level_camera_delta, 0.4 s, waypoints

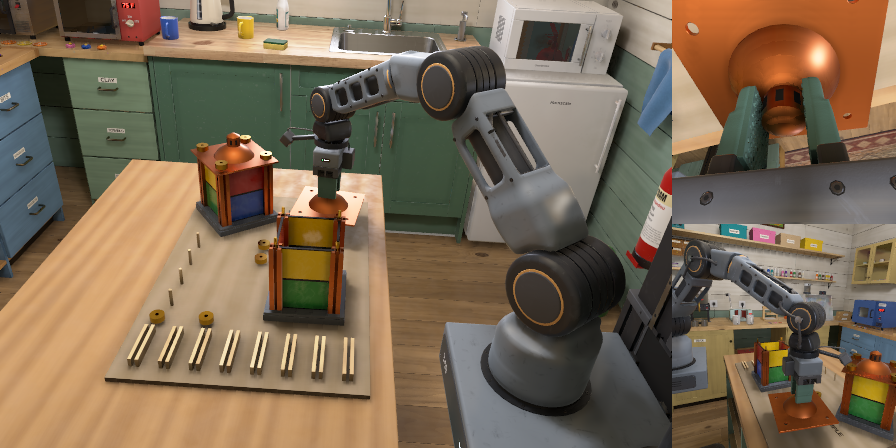R 12 540 1041, 0 100 0, 21 0 98, 27. Base. Camera 649, 3 52 86, 100 -5 0

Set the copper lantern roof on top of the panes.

R509380394500489500473 B500500500
